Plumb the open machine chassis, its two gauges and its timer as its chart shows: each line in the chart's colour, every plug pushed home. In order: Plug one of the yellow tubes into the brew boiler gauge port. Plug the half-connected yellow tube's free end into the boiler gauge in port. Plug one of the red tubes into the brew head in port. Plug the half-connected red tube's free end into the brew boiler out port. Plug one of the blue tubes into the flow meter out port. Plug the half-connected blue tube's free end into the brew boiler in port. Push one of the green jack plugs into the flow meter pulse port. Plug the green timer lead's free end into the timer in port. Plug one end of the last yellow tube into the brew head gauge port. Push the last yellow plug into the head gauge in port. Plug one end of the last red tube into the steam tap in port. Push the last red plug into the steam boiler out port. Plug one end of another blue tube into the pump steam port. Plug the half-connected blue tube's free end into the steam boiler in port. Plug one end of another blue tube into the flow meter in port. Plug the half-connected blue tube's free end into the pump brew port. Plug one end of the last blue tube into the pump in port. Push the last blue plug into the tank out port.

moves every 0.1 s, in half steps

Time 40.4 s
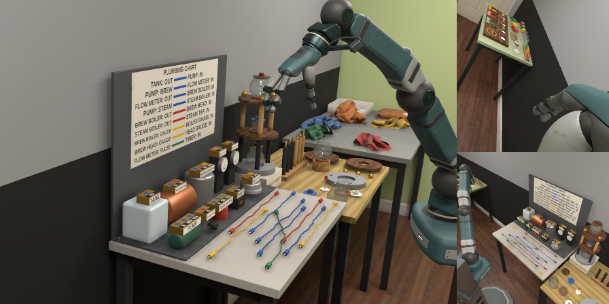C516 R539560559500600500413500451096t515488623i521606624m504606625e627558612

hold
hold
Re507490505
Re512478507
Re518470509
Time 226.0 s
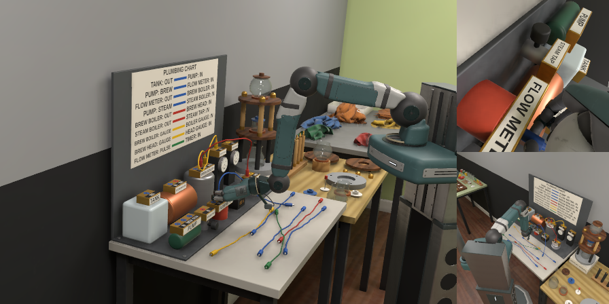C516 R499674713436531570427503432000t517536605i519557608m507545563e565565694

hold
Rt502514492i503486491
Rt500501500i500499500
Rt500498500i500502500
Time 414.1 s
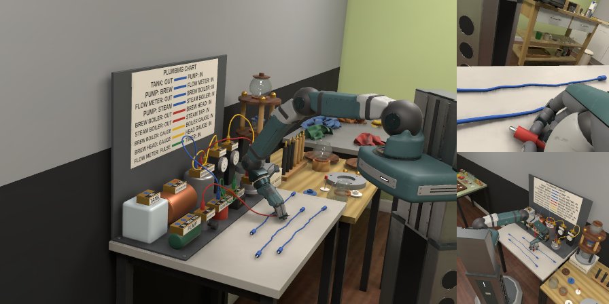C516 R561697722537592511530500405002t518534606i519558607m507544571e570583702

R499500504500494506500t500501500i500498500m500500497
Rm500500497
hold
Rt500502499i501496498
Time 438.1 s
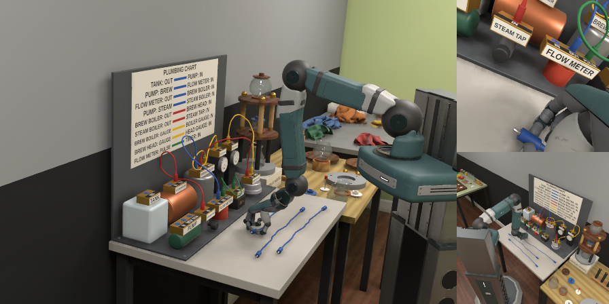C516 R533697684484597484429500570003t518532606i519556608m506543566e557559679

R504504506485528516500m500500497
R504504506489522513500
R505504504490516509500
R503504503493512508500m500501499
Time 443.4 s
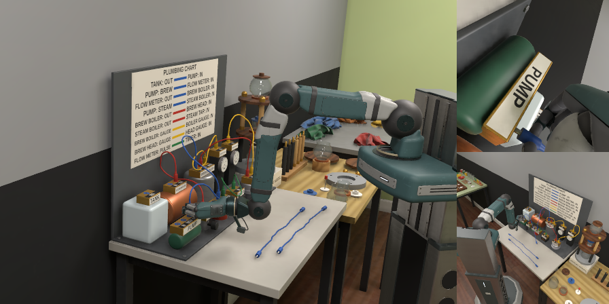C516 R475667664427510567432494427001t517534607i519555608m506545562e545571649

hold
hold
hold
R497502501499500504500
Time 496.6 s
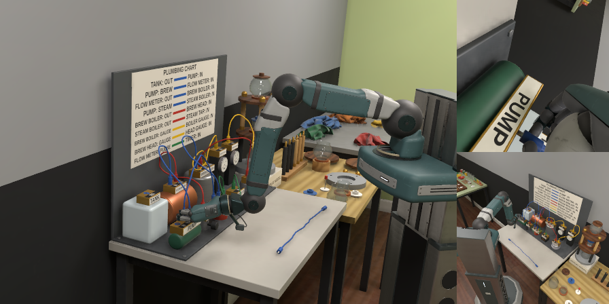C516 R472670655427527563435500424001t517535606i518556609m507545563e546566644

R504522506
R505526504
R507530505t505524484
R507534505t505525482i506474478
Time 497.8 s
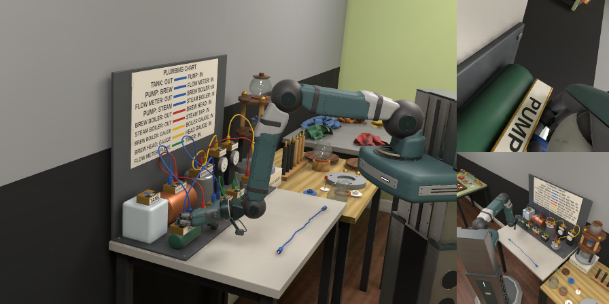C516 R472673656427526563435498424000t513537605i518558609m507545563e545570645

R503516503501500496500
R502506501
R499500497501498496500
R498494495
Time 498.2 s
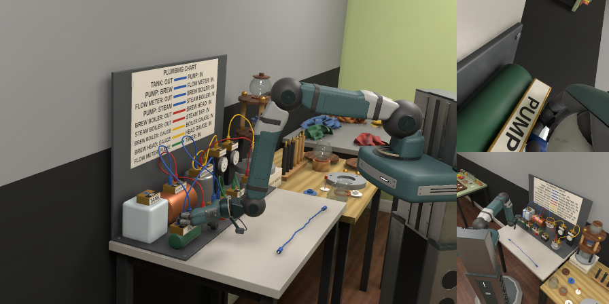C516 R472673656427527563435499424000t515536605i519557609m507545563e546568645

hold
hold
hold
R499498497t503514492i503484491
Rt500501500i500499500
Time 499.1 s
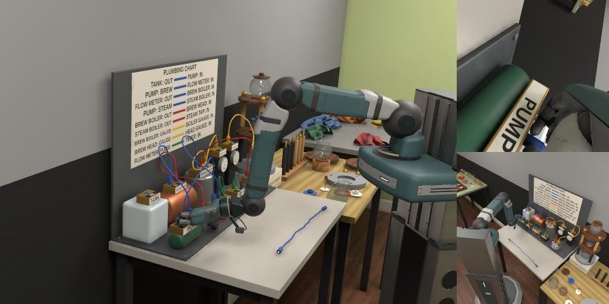C516 R472672655427527562435500424010t515529606i518564608m507544565e546568644

Rt502495500m500499507
Rt502501501m500500506
Ri500499500m500500505
Ri500499500
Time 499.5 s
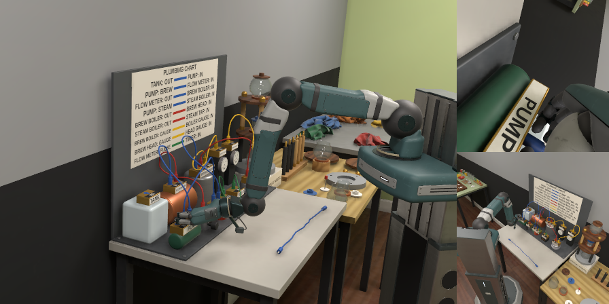C516 R472672655427527562435500424012t517528607i518565608m507544573e546568644

R505498498
R516496487500498500500m499500501
R528494483500496500500
R536492484
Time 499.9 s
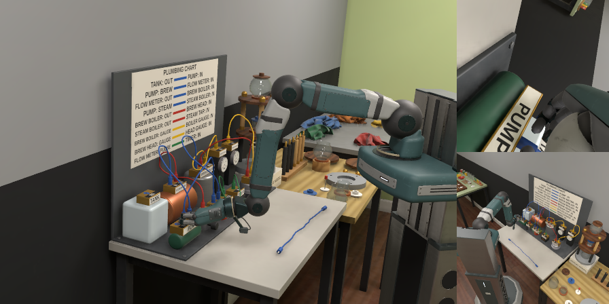C516 R476671653426527561436500423011t517529607i518565608m506544574e546566643

R550486487
R568482490500498500500
R588484493494500498500
R600486495483504494500
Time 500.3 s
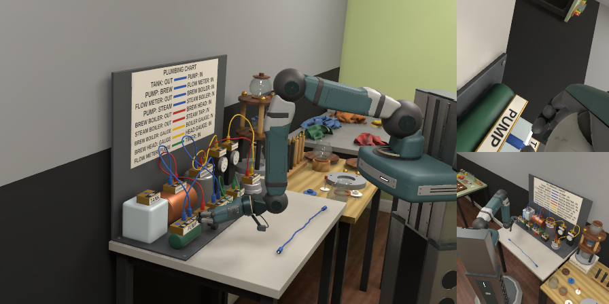C516 R491668650426530560437499423011t517529607i518565608m506544574e547561642

R599494499468510490500
R586502505454516485500
R570508507449520483500
R560512506448522480500
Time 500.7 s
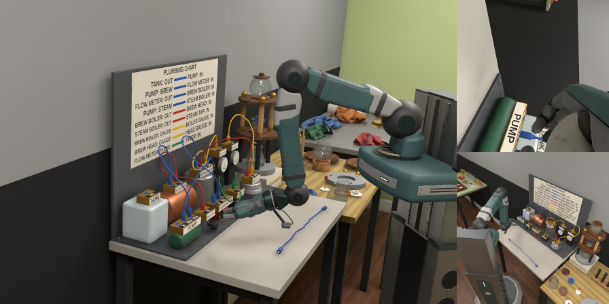C516 R508670650437556554428483433011t517529607i518565608m506544574e549555643

R555514506449524483500
R555514508449528483500
R555514508451530483500
R555516508451530481500
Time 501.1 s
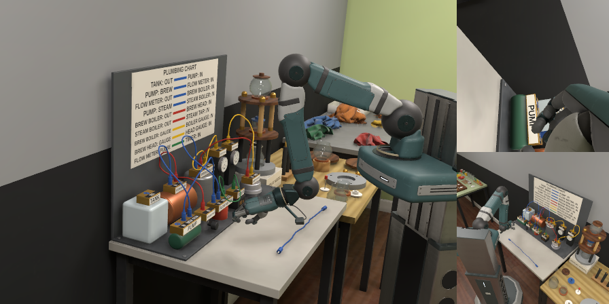C516 R521674651455580540414472458011t517529607i518565608m506544574e550551646

R553516507453532484500
R550516508454534485500
R553516507454536485500
R553516507456538485500
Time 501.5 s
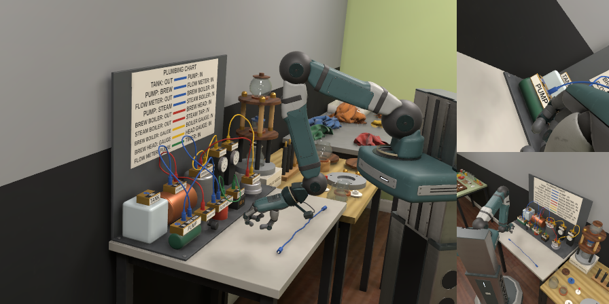C516 R532677651471594520404473490011t517529607i518565608m506544574e551550650

R552516509456540485500
R552518509458540486500
R552518509460542487500
R555520508462544488500
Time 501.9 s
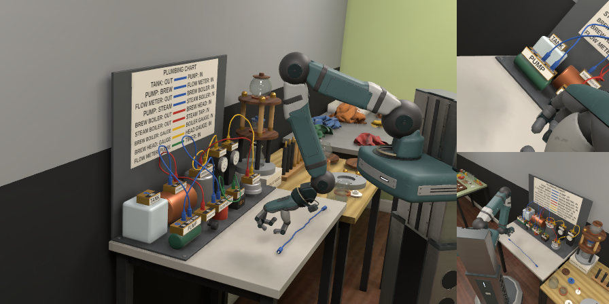C516 R543681652483598497405484525011t517529607i518565608m506544574e551551654

R550522508466542489500
R543524506469536490500
R535528505477530493500
R526532504483522494500
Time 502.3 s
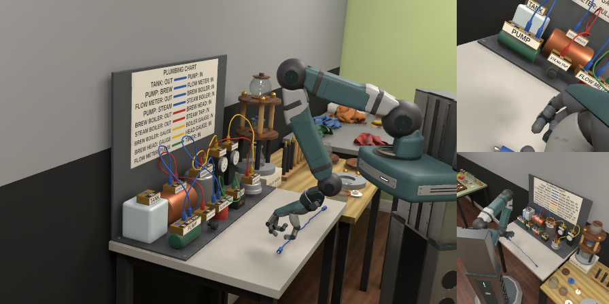C516 R552687652486597481413497550011t517529607i518565608m506544574e550556659

R516534504489514496500
R507530503494508498500
R504520501
R502510501
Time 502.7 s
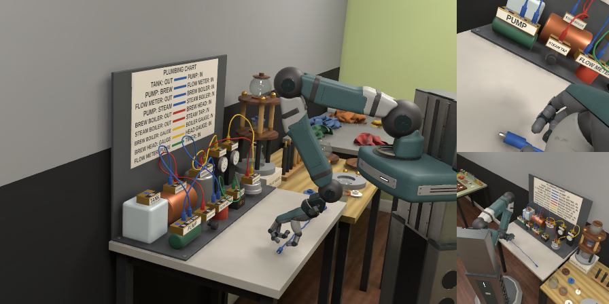C516 R554692652486597478416500554011t517529607i518565608m506544574e549562660

hold
hold
hold
R497500497503496499500t500498500i500502500
R494502493505490498500
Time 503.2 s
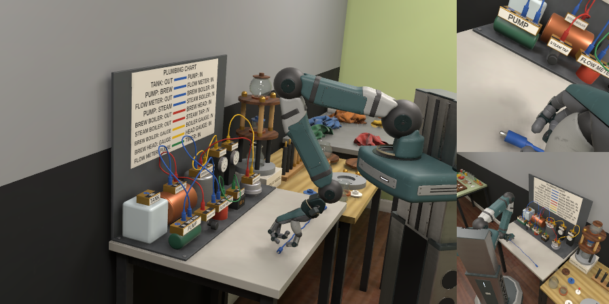C516 R553692652487597479415500553012t517528607i518566608m506544574e549563660

R493506491507486498500
R492510488507486498500
R493514491505488498500
R494514493503492497500
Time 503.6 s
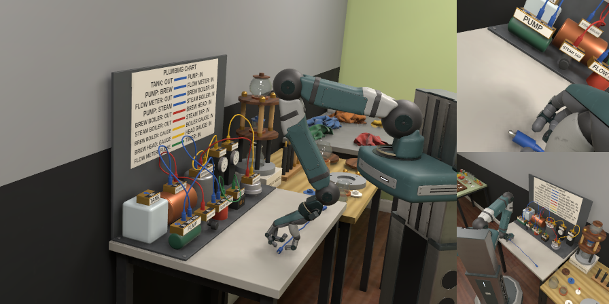C516 R552695650490598482411499545013t517527607i518567608m506544574e548563658

R497516497
R501516498
hold
hold
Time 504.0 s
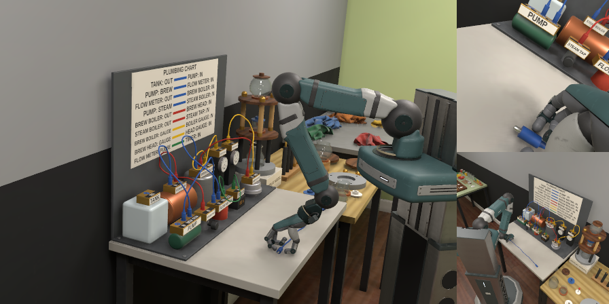C516 R552697650491598482410500544013t517527607i518567608m506544574e547566657

hold
Rt500505500i500495500
hold
Ri500495500
Rt500502500i500495500
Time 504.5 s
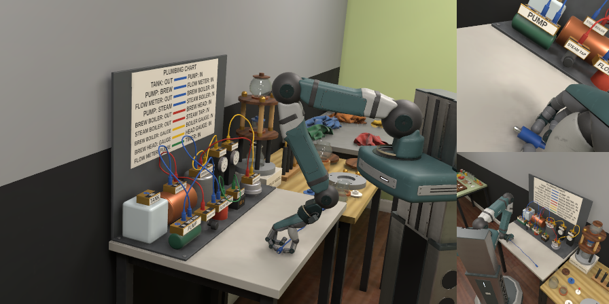C516 R552697650491598482410500544006t517532607i518562608m506543574e547566657

Ri501495500
Rt500502500i501494500
Rt500503499i501494499
Rt500500499i500498499
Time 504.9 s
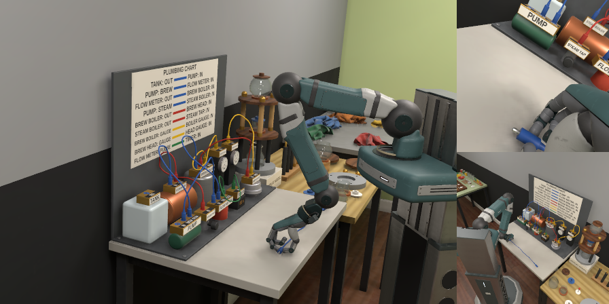C516 R552697650491598482410500544003t517533607i519558609m506543574e547566657

Rt501502498i501497497m500500499
Rt501505497i501496496m501500497
hold
Rt500505498i500494498m500500497
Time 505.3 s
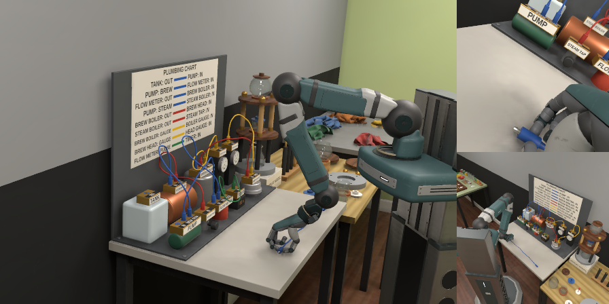C516 R552697650491598482410500544002t518534606i519558607m507544571e547566657

Rm500500497
Ri501494498m500500497
Rm500500497
R498492499t501510495i502490494m500500497
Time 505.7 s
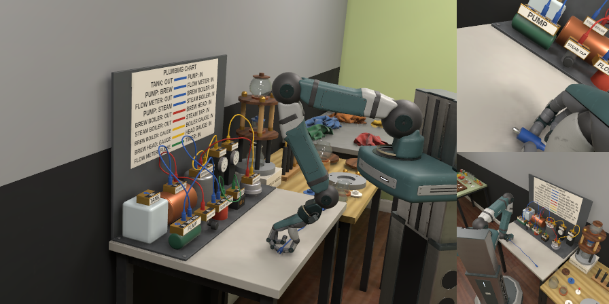C516 R552697650491598482410500544002t518534606i518557608m507544567e547566657

R498478499500498500500t502517490i503484489m500500497
R495464496504494501500t503520488i504481487
R489456489507486503500t503520488m500501498
R480456480511478504500m500501498
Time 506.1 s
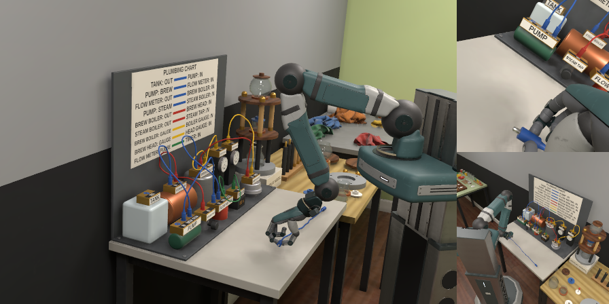C516 R550689649491598485407497538001t518535605i519556607m507544564e549559655

R470462472516468508500
R460468463524460511500
R454470457527454514500
R452470452528454517500
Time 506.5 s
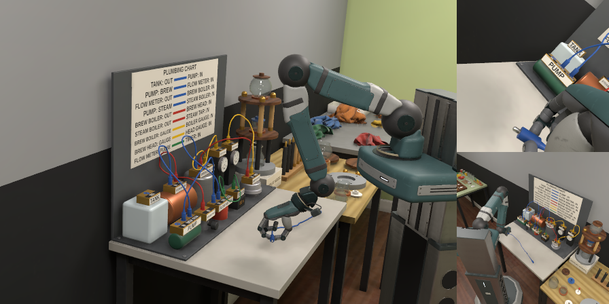C516 R542683642485599499401485508001t518535606i519556607m507545563e550552647

R453472450530454518500
R450472451531454518500
R450472451533456521500
R448470452534458524500
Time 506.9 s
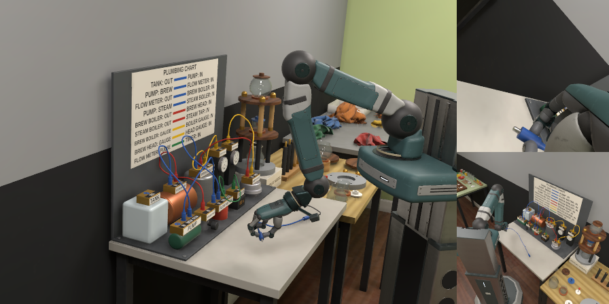C516 R531676633469594514408474472001t518535606i519556607m507545563e551548636

R446472456534460524500
R442474467538464525500
R439476481539468528500
R434478500542474529500
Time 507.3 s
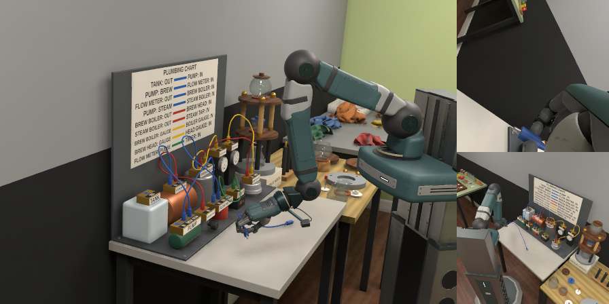C516 R518671628448581528423471443001t518535606i519556607m507545563e552547631

R428482520546480530500
R424484535548486531500
R422486543548488531500
R422486547551492530500
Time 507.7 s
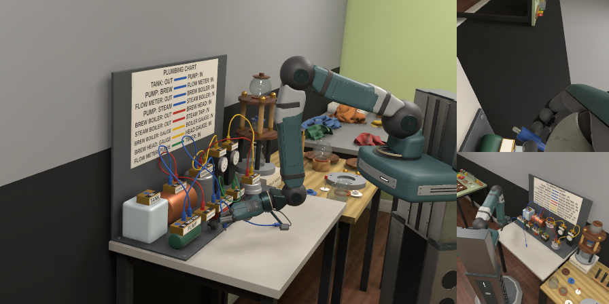C516 R501666636429554546436478427001t518535606i519556607m507545563e550551634

R420486547551494528500
R419490544548496525500
R415492538541498522500
R416496530530500516500
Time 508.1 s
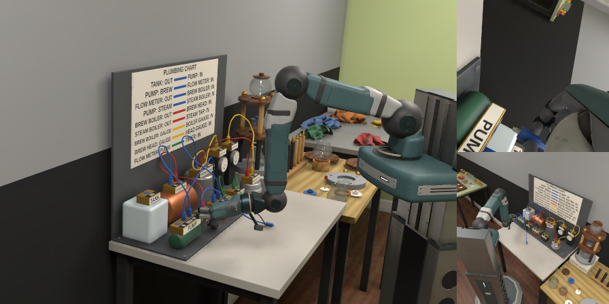C516 R483663645422525557440493420001t518535606i519556607m507545563e547559638

R418498518518500509500
R426502508509500504500
R439504502
R460508500
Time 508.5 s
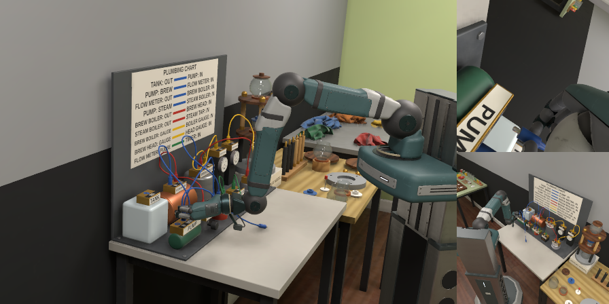C516 R469663647421519559440496420001t518535606i519556607m507545563e546564640

R475512499498500499500
R487512499
hold
hold
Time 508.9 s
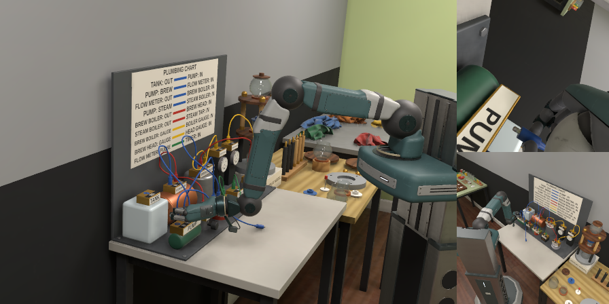C516 R467665647421519559440496420001t518535606i519556607m507545563e546566640

hold
R501500498
hold
hold
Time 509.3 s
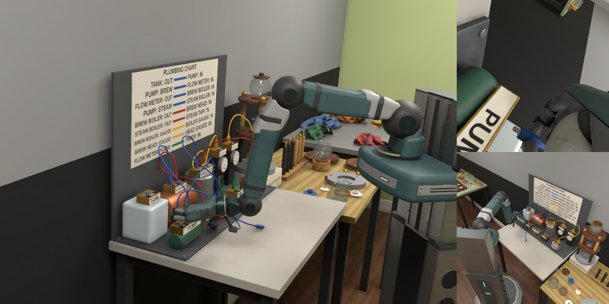C516 R467665647421520558440496420001t518535606i519556607m507545563e546566640

hold
hold
R502506501501500503500t504525484i505476482
R504512501500500504500t504526483i505475481
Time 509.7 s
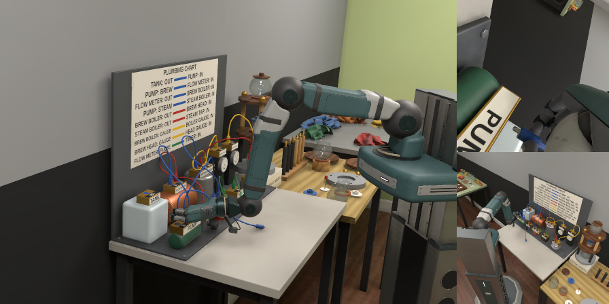C516 R467666647421518559440495420000t518535606i519556608m507545563e546567640

R504512501500500504500t504527482i506475480
R502510501
R500504500501500503500
hold
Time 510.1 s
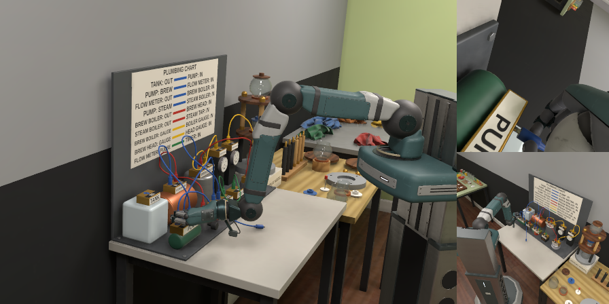C516 R467668647421516559440494420000t518535606i519556608m507545563e545570640

hold
R499502502499500497500
R499504502500500496500
R499506502
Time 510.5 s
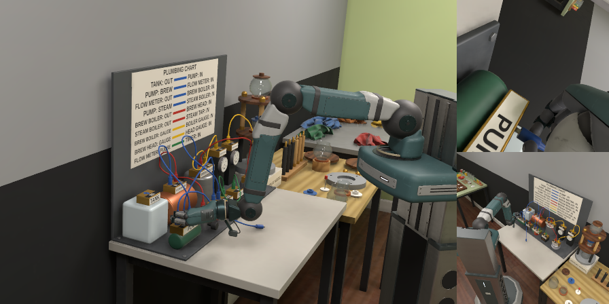C516 R467668647421518559440495420000t518535606i519556608m507545563e545570640

R502510501501500498500
R504512501
R503516503
R502520505
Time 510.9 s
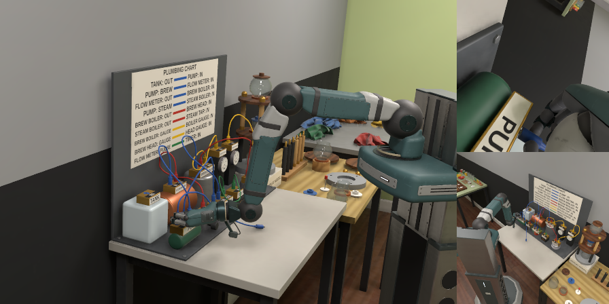C516 R467669647421518559440495420000t517536606i518557608m507545563e545571640

R504524506
R504526506
R504530506501500498500
R504534506
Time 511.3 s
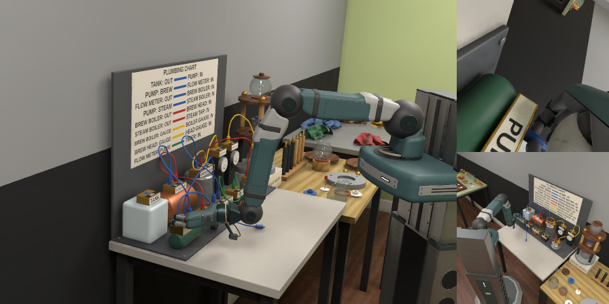C516 R468671648421517559439494421000t514538605i518558608m507545563e545573640

R504536506501500496500
R504532506
R505526504501500496500
hold
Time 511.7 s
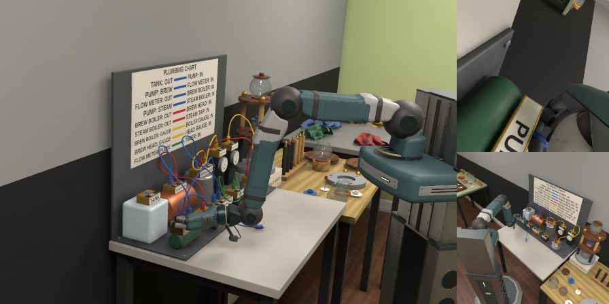C516 R468672648422518559439494421000t513540604i518561609m507545563e545574641

R503524503
R503522503
R500514500
R497506497
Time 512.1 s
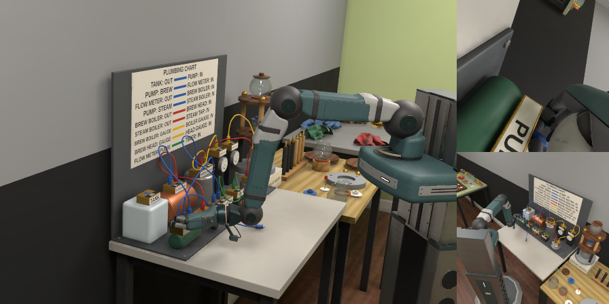C516 R468672648422518559439495421000t514540604i518561609m507545563e545574641

R496500494503498499500
R495496492503498499500
R497496492
hold
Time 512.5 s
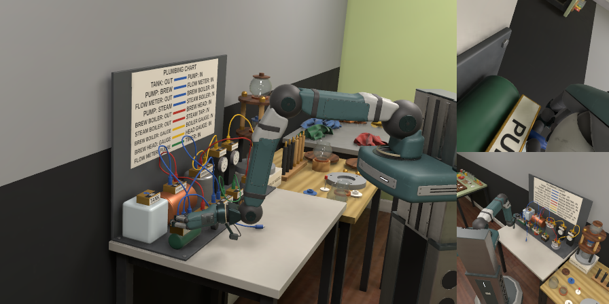C516 R468672648422519559439496421000t515538605i518559608m507545563e545573640

hold
R498498495t503513492i503484491
Rt500501500i500500501
Rt500499500i499503500
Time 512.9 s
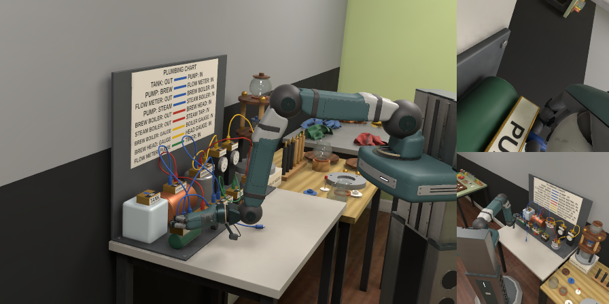C516 R468671647421518559440496420002t515536605i519559609m507545563e545573640

Rt500497500i499505500
R497500501t501495500i499506499m500499503
Rt502494500m500500506
Rt502494501m500499507
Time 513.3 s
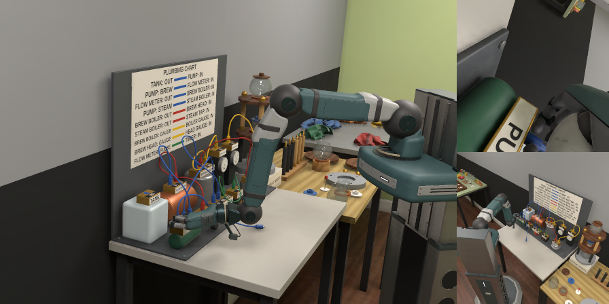C516 R467671647421518559440496420009t516531605i517565608m507544567e545572640

Rt503495501i500500499m500500506
Rt502496501m500500505
hold
R503500497
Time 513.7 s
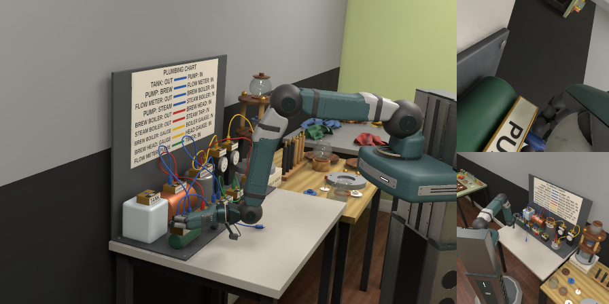C516 R468671647421518559440496420012t518528605i518565608m507544573e545572640

R513498488500498500500m500500501
R527494480500496500500t500499501
R537492476500496500500t499501500
R550490476500496500500t499503500
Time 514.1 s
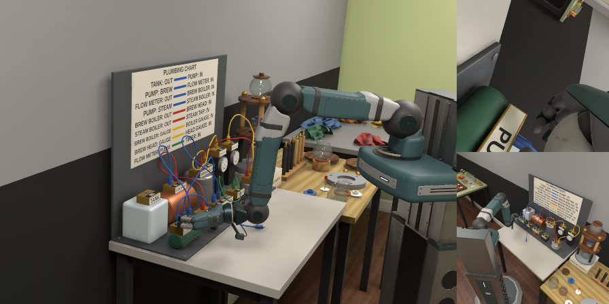C516 R473670644420518557441496419013t518527606i518565608m507544574e545570638

R565488476500494500500
R585486479504494495500
R601484487509494486500
R609484501516496474500
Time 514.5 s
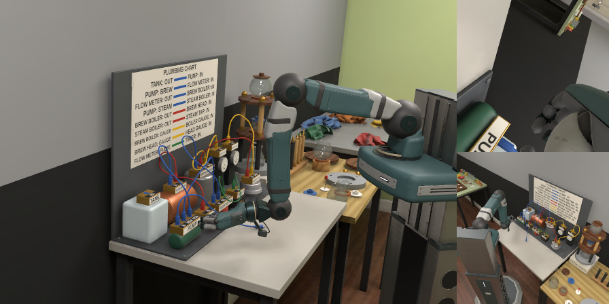C516 R492667639419522555445503417011t518529607i518565608m507544574e546564635

R606486519521496461500
R599488533527498452500
R591490543529496447500
R585490547528496444500
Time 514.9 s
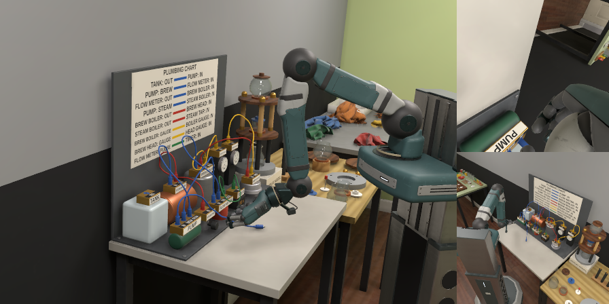C516 R512665646427537558454536419011t518529607i518565608m507544574e552546638

R584492549526494443500
R582492548522492442500
R577494551518492441500
R569496554515492439500
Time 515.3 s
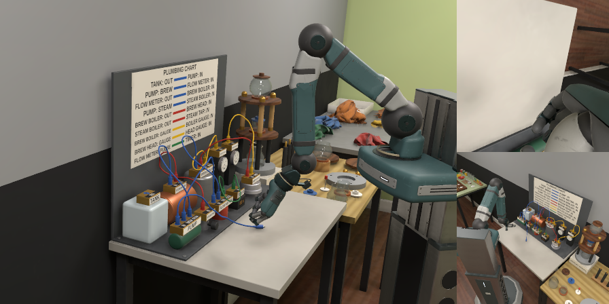C516 R529665655442555561479562424011t518529607i518565608m507544574e562529643

R561500558513490439500
R550506560506490438500
R540510564503492437500
R532512568496492437500
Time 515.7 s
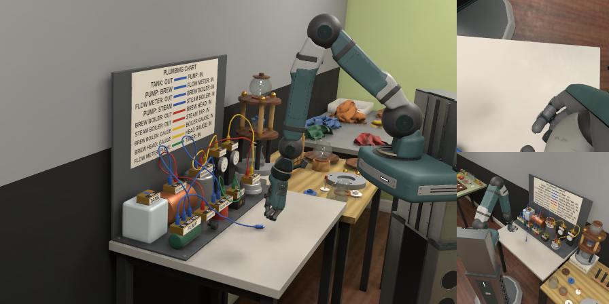C516 R540667666465572560513567427011t518529606i518565608m507544574e569522651

R525514569491492439500
R518518571486492441500
R513522571480492441500
R505530572475490443500
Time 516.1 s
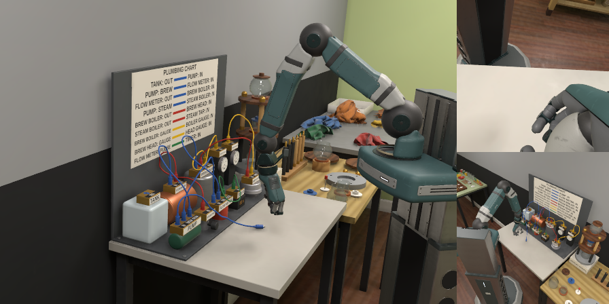C516 R545671681495587549542546422011t518529606i518565608m507544574e565529663

R491538569471490448500
R473546558473492458500
R459554540479494471500
R455560523489494483500
